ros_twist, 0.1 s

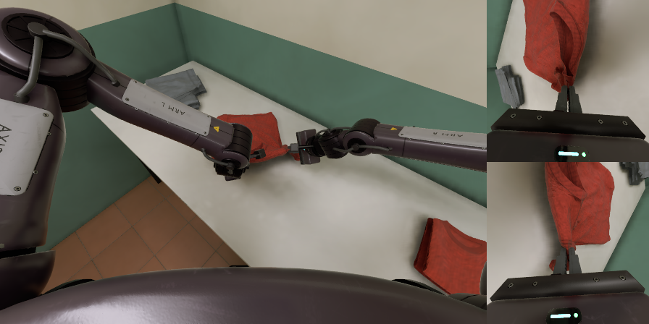R 578 -186 87, 54 32 -77, 77 17 61, 4. L 512 46 106, 61 8 -79, -77 -17 -61, 3. Base. Head 0 54. Camera 129 -2 635, 58 0 -82, 0 -100 0

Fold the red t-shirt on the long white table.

right_twist: {linear: {x: -0.109, y: -0.016, z: -0.083}, angular: {x: 0.01, y: -0.14, z: -0.01}}
right_gripper: {position: 0.006}
left_twist: {linear: {x: -0.113, y: -0.025, z: -0.101}, angular: {x: 0.03, y: -0.14, z: -0.03}}
left_gripper: {position: 0.001}
cmd_vel: {linear: {x: 0.000, y: 0.000}, angular: {z: 0.00}}
head: {pan: 0.00, tilt: 0.00}
